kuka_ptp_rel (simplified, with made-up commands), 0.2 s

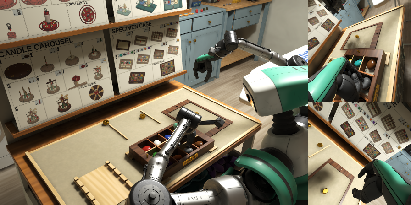R joints 141 56 -87 105 85 -87 49, 579 -202 184, 2 1 -100, 100 0 2, 19, tips 15 23 124, 15 71 125, 6 43 74, -9 40 66, -21 39 59. L joints 134 67 -93 140 93 -61 28, 422 85 47, 0 -1 -100, -66 75 0, 0, tips 21 -44 80, 17 -47 124, 6 -43 75, -10 -40 66, -22 -39 60. Torso joints 82. Base. Camera -51 763 709, 60 -62 -50, -72 -70 1

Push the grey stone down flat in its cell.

R: PTP_REL {A1 0.01, A2 0.05, A3 0.01, A4 0.04, A5 0.01, A6 0.00, A7 0.00}
R: GRIP(19.3)
L: PTP_REL {A1 0.43, A2 -0.20, A3 0.66, A4 -0.39, A5 0.99, A6 -0.56, A7 -0.19}
L: SET_index({index_x -0.1, index_y -0.1, index_z 0.5})
